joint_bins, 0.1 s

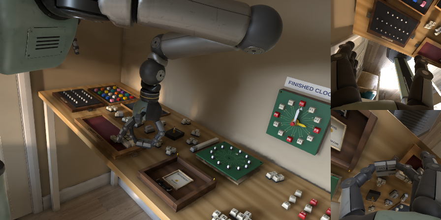R joints 83 62 -112 139 -72 -23 54, 298 -255 898, -1 2 -100, -33 94 2, 43, tips 0 -32 145, 23 78 145, 0 28 146, -23 78 145. L joints -37 138 27 117 -55 23 -120, 477 320 1082, 0 0 -100, 0 -100 0, 126, tips 0 76 145, 23 -74 147, 0 -74 147, -23 -74 147. Torso joints 811. Base. Camera -318 -627 1317, 82 41 -39, 49 -86 12

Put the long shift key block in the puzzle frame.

126 118 130 129 127 126 157 57 128 128 128 128 128 128 128 128 128 128 128 128 128 128 128 128 128 128 128 255 128 128 128 128 128 128 128 128 128 128 128 128 128 128 128 128
